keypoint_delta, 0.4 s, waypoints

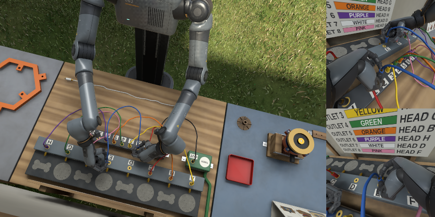R -155 1148 188, 66 75 -6, -27 16 -95, 1, tips 16 33 107, 25 56 110, 6 45 63, -14 43 56. L -19 1166 265, -47 73 50, 58 -17 80, 1, tips 15 -33 107, 25 -56 110, 6 -45 63, -14 -43 56. Base. Camera 1236, 8 92 37, 100 -9 0

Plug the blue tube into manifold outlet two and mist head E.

R497517501516483495519482503t503507497i499493495m500500499r500500501 L500512499496497500501496508t504485493i499516489m500501501r500501501
